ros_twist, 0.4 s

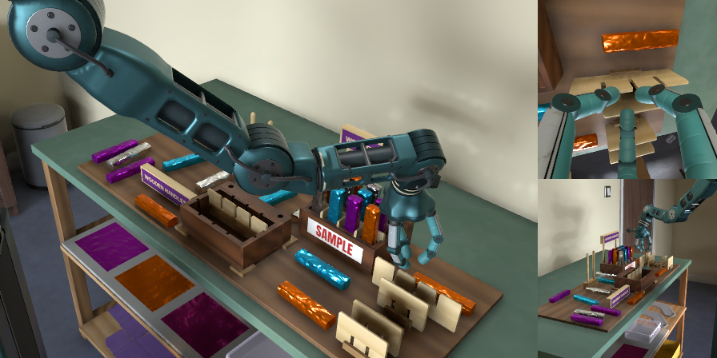R 632 -25 121, 13 -22 -97, -2 -97 22, 22, tips 0 -19 152, 17 10 152, -17 10 153. Base. Camera 141 -757 834, 23 81 -55, 97 -26 2

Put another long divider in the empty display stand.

twist: {linear: {x: 0.000, y: -0.001, z: -0.019}, angular: {x: 0.00, y: 0.00, z: 0.00}}
gripper: {position: 0.024}
thumb: {thumb_x: 0.000, thumb_y: 0.000, thumb_z: 0.000}
index: {index_x: 0.003, index_y: 0.003, index_z: 0.000}
middle: {middle_x: 0.000, middle_y: 0.000, middle_z: 0.000}
cmd_vel: {linear: {x: 0.000, y: 0.000}, angular: {z: 0.000}}
